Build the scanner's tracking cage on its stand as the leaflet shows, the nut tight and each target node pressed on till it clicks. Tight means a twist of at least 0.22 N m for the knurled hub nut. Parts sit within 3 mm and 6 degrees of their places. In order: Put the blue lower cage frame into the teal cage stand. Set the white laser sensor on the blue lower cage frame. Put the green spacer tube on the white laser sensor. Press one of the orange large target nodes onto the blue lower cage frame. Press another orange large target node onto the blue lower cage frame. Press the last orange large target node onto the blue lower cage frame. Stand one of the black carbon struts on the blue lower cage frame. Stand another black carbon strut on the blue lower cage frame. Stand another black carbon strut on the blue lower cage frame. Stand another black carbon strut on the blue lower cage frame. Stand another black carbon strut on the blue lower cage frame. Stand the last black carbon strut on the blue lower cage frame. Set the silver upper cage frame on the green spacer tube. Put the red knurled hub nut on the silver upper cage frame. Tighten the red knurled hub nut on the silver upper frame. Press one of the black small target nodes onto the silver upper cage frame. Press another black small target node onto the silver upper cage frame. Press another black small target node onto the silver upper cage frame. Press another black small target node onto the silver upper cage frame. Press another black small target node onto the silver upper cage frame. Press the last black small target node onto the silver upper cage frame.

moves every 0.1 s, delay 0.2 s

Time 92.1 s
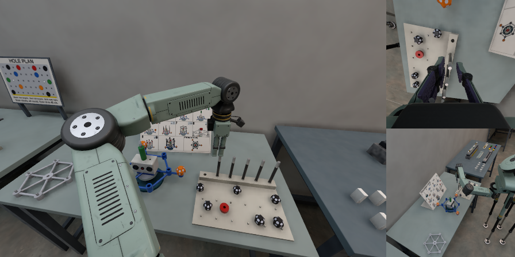C534 R525597360499600500497500600026e449545314

hold
hold
hold
hold
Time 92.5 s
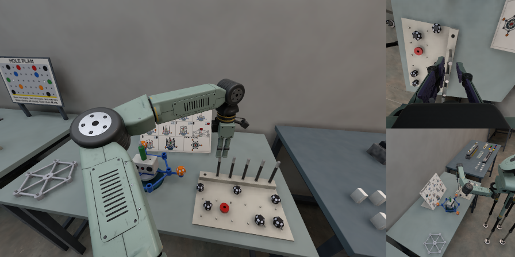C534 R528598360500600500498500600026e450546315

R500507500
R500515500
R500523500500499500500
R500526500
R500522500
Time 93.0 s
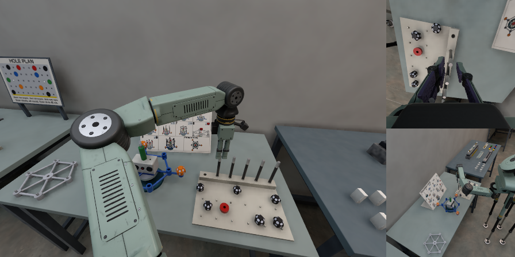C534 R528601360500600500498500600026e450547315

R500515500
hold
hold
hold
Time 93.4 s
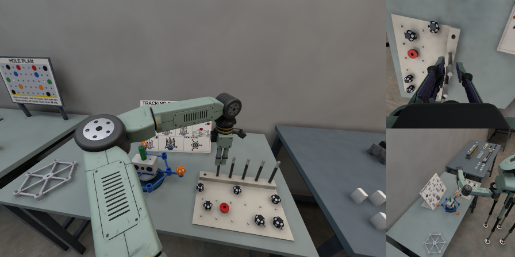C534 R528610360500600500497500600026e449551317

R500500500500500500474
hold
hold
hold
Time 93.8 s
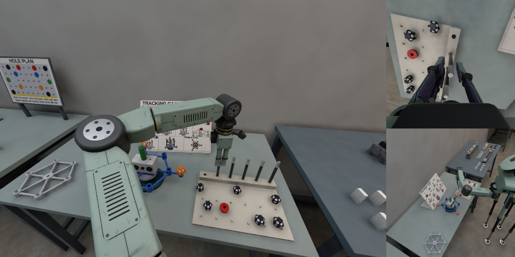C534 R528610360500600500497500600025e449551317

hold
hold
hold
hold
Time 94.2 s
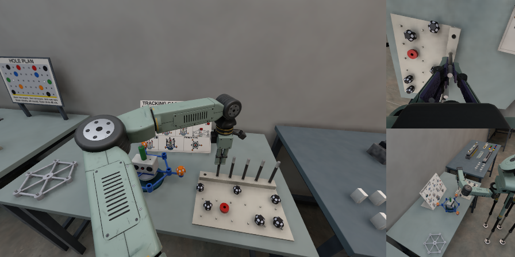C534 R528610360500600500497500600009e449551317

hold
hold
hold
hold
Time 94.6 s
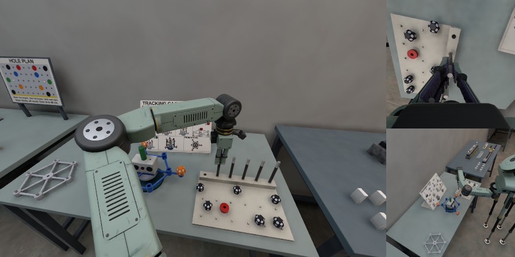C534 R528610360500600500497500600009e449551317

R499494500
R499487500
R499480500
R497477498
R488477491
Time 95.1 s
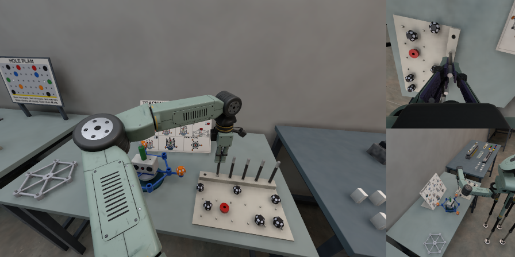C534 R528607360500600500497500600009e449550316

R477478482
R465483475
R457487472499499500500
R452490477499498501500
